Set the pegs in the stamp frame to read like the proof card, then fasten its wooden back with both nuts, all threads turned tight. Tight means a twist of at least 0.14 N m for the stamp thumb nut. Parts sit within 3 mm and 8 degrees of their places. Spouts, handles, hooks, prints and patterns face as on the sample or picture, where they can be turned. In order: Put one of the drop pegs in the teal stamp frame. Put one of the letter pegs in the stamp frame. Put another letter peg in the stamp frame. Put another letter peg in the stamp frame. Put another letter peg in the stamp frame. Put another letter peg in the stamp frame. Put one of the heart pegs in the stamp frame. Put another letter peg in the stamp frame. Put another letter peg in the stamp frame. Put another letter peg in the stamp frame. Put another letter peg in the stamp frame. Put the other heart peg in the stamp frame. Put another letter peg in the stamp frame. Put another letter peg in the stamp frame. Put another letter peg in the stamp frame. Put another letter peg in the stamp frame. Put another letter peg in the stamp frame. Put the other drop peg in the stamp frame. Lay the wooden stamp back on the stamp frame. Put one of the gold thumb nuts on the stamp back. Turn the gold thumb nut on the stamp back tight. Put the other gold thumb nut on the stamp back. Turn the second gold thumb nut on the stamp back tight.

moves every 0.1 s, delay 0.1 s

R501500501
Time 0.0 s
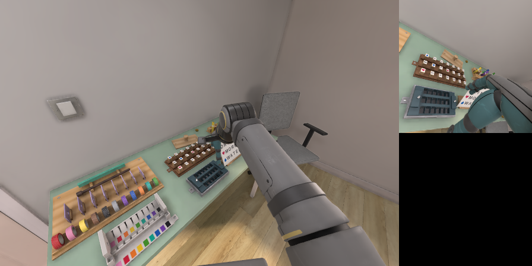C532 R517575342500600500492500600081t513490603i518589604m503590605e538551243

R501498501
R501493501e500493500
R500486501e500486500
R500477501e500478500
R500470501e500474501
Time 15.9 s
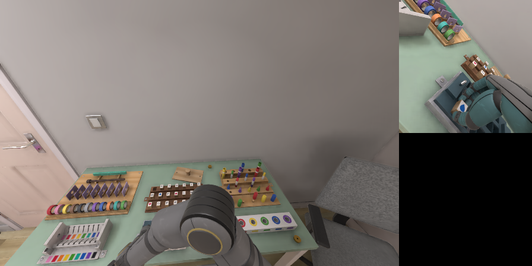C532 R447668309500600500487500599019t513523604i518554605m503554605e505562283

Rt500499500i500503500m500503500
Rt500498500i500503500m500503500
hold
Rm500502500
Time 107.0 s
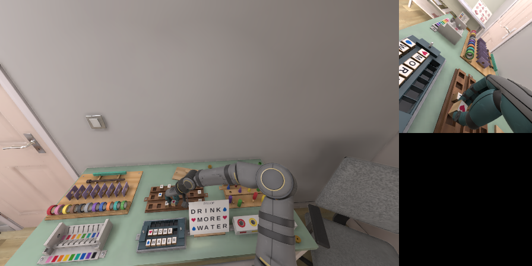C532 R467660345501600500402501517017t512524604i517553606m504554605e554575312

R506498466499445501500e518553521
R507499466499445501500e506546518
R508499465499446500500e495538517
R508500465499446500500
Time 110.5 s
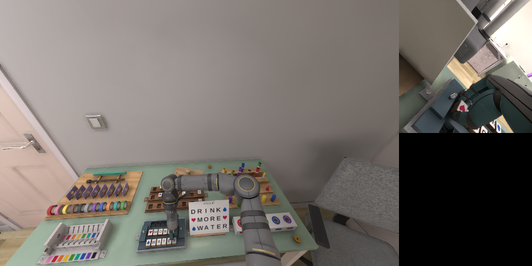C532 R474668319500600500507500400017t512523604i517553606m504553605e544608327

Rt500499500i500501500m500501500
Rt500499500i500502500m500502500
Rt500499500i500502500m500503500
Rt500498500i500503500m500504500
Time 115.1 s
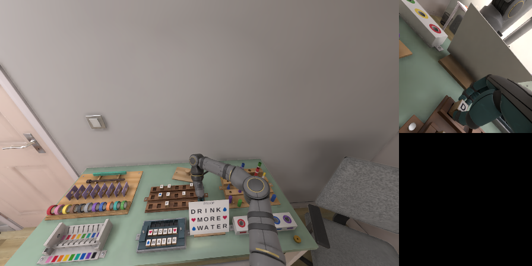C532 R502667354500600500507500400017t513525604i518554605m504554605e552607326

R488482496500534500500e516484492
R481491493500545500500
R474496491500550500500
R467498488500553501500
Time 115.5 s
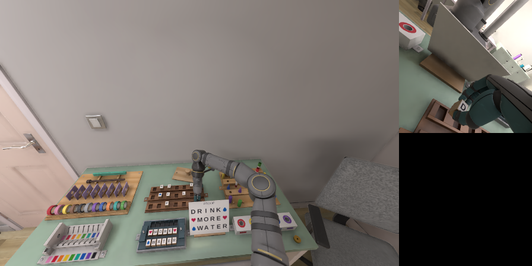C532 R498660353500600501477501403017t513525604i518554605m504554605e556602324

R463499486499554501500
R460499484499554501500
R459499483499554501500
R459499483500554501500
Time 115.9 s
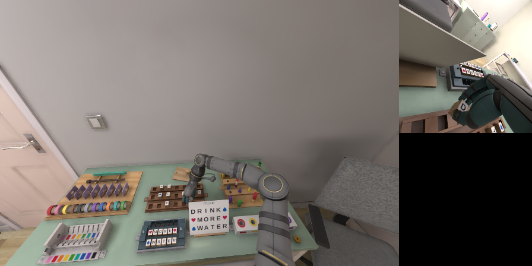C532 R488660349501600500428501431017t513525604i518554605m504554605e563596320

R459500482500554501500
R460500481500554501500
R460500479500554501500
R463501479500552501500
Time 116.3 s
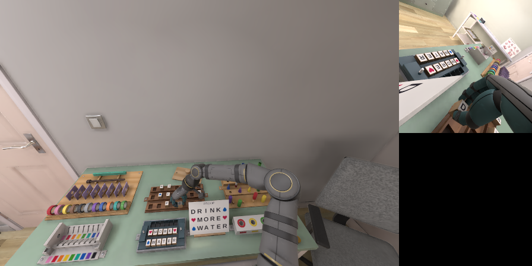C532 R473660342501600500401501489017t513525604i518554605m504554605e559578312

R465501480501549501500
R471499484501541501500
R477497489502532501500
R483496492501524502500
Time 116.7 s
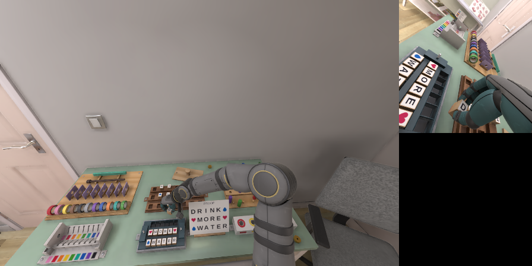C532 R463661336502600499406502535017t513525604i518554605m504554605e541563301

R487496493501520501500
R488497493500518501500
R488498493500518500500
R488498493500518500500
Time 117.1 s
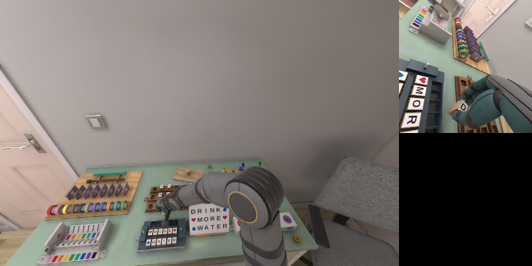C532 R458660334500600499420501559017t513525604i518554605m504554605e522557286

R488498493501518500500
R488497494501518500500
R488498494501518500500
R488498494501518500500
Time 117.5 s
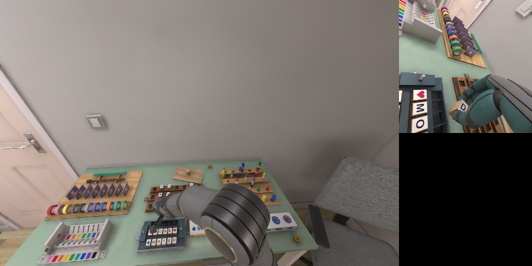C532 R454660331500600499431501573017t513525604i518554605m504554605e514557277

R488498493501519500500e472510463
R487498492501526500500
R484498490501537500500t503518494i499489496
R484500490501541500500
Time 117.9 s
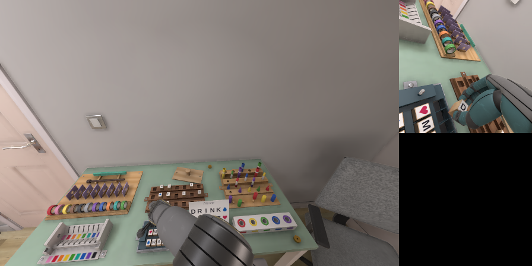C532 R451660329500600499448501585017t513525604i518554605m504554605e505559266

R485501491501538500500e468530460
R491505494501527500500e478523476
R496508497
R499508499501507500500
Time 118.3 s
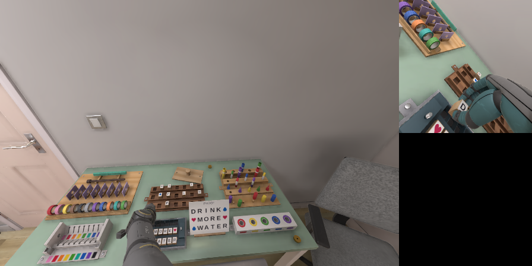C532 R446660327500600500486500599017t514525604i518554605m504554605e494568253

hold
hold
hold
hold
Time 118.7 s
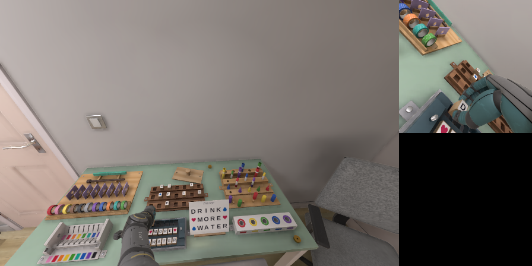C532 R445663326500600501492499600017t514525604i518554605m504554605e492571251

R501503501499496500500
R501506502499493500500t501518494
R501508502500493500500
R501508502500495500500
R501507501
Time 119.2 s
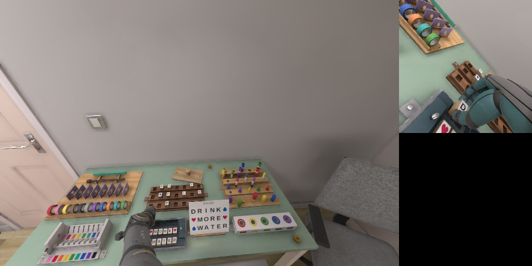C532 R445664326500600500487500599017t513525604i518554605m504554605e492570252

R501506501
R502506501
R501507500
R501507500
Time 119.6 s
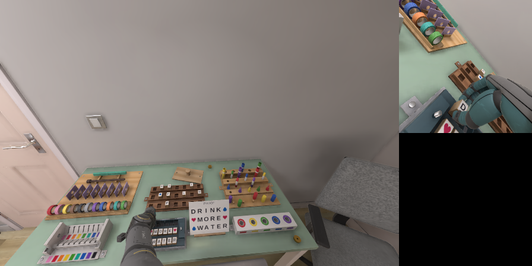C532 R445666326500600500485500599017t513525604i518554605m504554605e491571253

R501506501
hold
R501501501
hold
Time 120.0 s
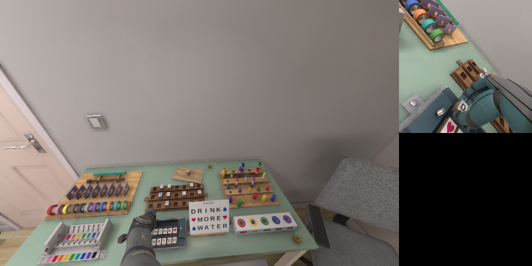C532 R446668326500600500485500599017t513525604i518554605m504554605e490572253

hold
Rt500509498i499494499m500497499
Rt501500500i500499500m500499500
Rt500499500i500501500m500501500
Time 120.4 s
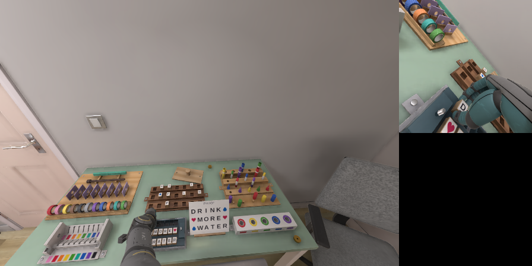C532 R446668326500600500485500599017t513524604i517554605m504554605e490572253

Rt500499500i500502500m500502500
Rt500499500i500502500m500503500
Rt500498500i500502500m500503500
hold
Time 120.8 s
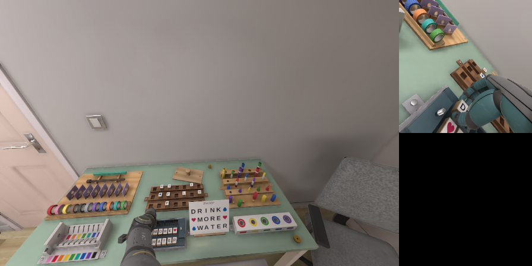C532 R446668326500600500485500599022t514522605i518557605m504557605e490572253

hold
Rt500498500m500501500
hold
R501497500
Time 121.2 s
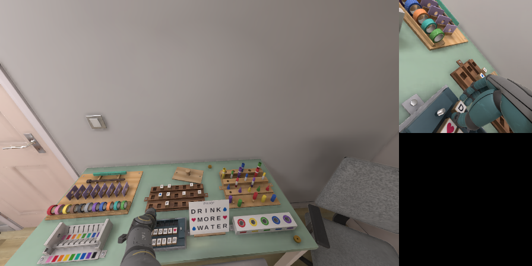C532 R446668326500600500485500599024t514521604i518558605m503558605e490572253

R501491500
R501487504t499498500
R501485511t500499500
R500488525500501500500
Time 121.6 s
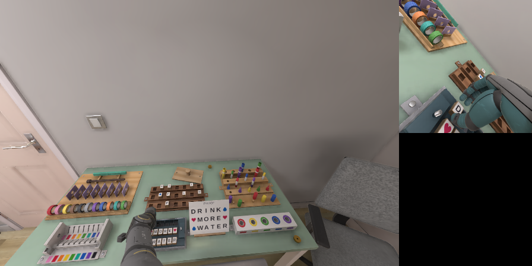C532 R446665327500600500485500599026t513520604i518558605m503559605e491571253

R500492542
R499496558500502500500i500501500
R499498570500503501500t499500500
R499499575500504501500
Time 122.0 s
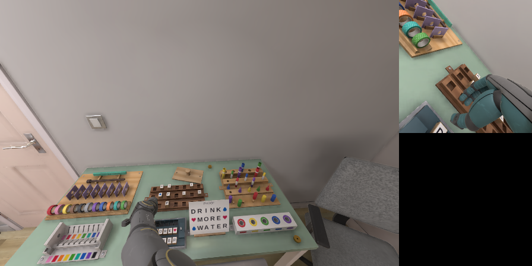C532 R445663342500600500487500599026t513520604i518558605m503559605e489572264

R500500577500504501500
R500500574
R501500569500503501500
R501504555
